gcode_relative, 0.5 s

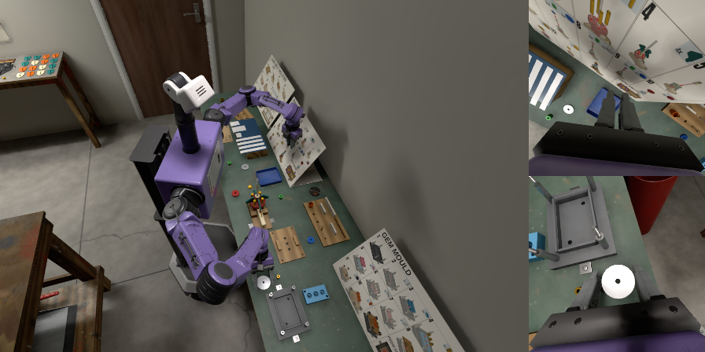R 379 -338 19, 20 -55 -81, -94 -34 -1, 57. L 441 301 202, 6 8 -99, 76 -65 0, 13. Base. Camera 374 -705 1171, -4 63 -78, 99 11 4

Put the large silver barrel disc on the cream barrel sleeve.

T1 G91 G1 X-12.3 Y44.9 Z83.5 A0.0 B0.1 C-23.2 S46.6
